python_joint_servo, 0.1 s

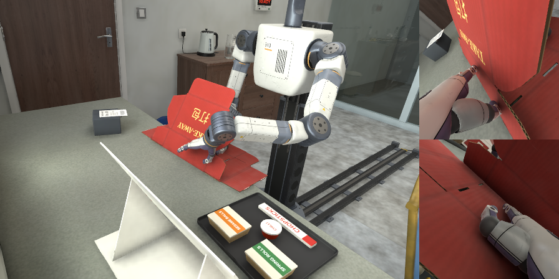R joints 4 12 -47 110 -22 -57 40, 464 15 747, 32 9 -94, 91 26 33, 53, tips 58 87 66, 25 149 90, 3 160 93, -23 151 90, -41 125 82. L joints 50 23 -38 66 79 -87 -71, 601 137 832, 0 -2 -100, 7 100 -2, 75, tips 29 -60 113, 27 -147 93, 4 -153 102, -17 -145 98, -40 -123 85. Torso joints 676. Base. Camera 1163 823 1366, -58 -68 -44, -78 62 6
right.servo_j([0.073, 0.214, -0.822, 1.912, -0.380, -0.998, 0.701])
right.gripper.move(0.053)
right.move_thumb(0.058, 0.087, 0.066)
right.move_index(0.025, 0.149, 0.090)
right.move_middle(0.003, 0.160, 0.093)
right.move_ring(-0.023, 0.151, 0.090)
right.move_little(-0.041, 0.125, 0.082)
left.servo_j([0.873, 0.401, -0.662, 1.149, 1.374, -1.524, -1.231])
left.gripper.move(0.075)
left.move_thumb(0.029, -0.060, 0.113)
left.move_index(0.027, -0.147, 0.093)
left.move_middle(0.004, -0.153, 0.102)
left.move_ring(-0.017, -0.145, 0.098)
left.move_little(-0.040, -0.123, 0.085)
torso.move(0.676)
base.move(0.000, 0.000, 0.000)

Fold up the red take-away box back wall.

right.servo_j([0.092, 0.209, -0.818, 1.875, -0.320, -1.038, 0.682])
right.gripper.move(0.035)
right.move_thumb(0.055, 0.090, 0.068)
right.move_index(0.031, 0.137, 0.104)
right.move_middle(-0.005, 0.147, 0.108)
right.move_ring(-0.026, 0.145, 0.097)
right.move_little(-0.038, 0.117, 0.090)
left.servo_j([0.847, 0.425, -0.704, 1.252, 1.301, -1.519, -1.125])
left.move_thumb(0.032, -0.060, 0.114)
left.move_index(0.027, -0.146, 0.093)
left.move_ring(-0.017, -0.145, 0.097)
torso.move(0.674)
